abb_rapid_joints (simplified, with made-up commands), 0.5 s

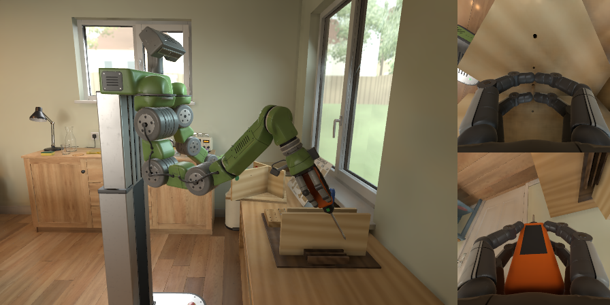R joints 24 4 73 62 51 -132 -45, 591 -414 1093, 52 -19 -83, 34 94 0, 30, tips 19 -23 145, 18 24 145, -18 26 146, -18 -25 145. L joints 47 21 18 60 51 -125 -147, 444 535 767, 7 -10 -99, 82 57 0, 0, tips 18 8 130, 18 -6 130, -18 -9 131, -18 8 131. Torso joints 686. Base. Camera 326 -1109 1362, 1 98 -20, 100 0 1
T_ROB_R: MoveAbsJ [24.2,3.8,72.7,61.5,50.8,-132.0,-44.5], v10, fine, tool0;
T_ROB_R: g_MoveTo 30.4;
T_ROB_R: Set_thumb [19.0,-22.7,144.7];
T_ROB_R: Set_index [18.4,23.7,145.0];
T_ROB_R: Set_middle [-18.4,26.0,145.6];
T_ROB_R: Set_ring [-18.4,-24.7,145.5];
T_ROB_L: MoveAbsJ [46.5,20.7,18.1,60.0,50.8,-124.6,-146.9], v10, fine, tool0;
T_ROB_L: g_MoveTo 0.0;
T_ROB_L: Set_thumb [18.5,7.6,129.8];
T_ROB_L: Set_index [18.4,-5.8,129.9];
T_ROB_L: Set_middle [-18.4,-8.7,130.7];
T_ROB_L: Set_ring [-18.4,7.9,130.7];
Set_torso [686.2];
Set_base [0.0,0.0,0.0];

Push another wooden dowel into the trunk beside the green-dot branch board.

T_ROB_R: MoveAbsJ [24.2,3.9,72.9,61.5,50.9,-132.2,-44.4], v10, fine, tool0;
T_ROB_R: g_MoveTo 15.5;
T_ROB_R: Set_thumb [17.9,12.6,126.5];
T_ROB_R: Set_index [19.4,-26.2,112.0];
T_ROB_R: Set_middle [-17.4,-24.2,115.6];
T_ROB_R: Set_ring [-17.4,25.2,113.5];
T_ROB_L: MoveAbsJ [46.6,21.0,17.4,59.7,50.0,-123.3,-147.9], v10, fine, tool0;
T_ROB_L: Set_thumb [18.5,7.0,129.5];
T_ROB_L: Set_index [18.4,-4.2,128.7];
T_ROB_L: Set_middle [-18.4,-5.6,129.1];
T_ROB_L: Set_ring [-18.4,4.7,129.1];
